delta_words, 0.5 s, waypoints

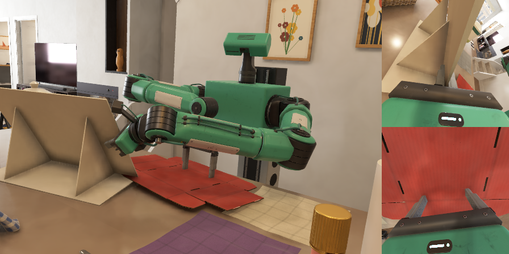R 44 350 1009, -4 100 -4, -78 -1 62, 99. L -211 232 861, -71 41 57, 36 -49 79, 5. Base. Camera 1286, 1 20 98, 100 -6 0

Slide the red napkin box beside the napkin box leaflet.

R right 2 down 20 away 2 tipaway 1 ccw 1 tipright 1 open 1 L left 4 down 7 near 4 cw 3 tipright 1 close 5 B500500500
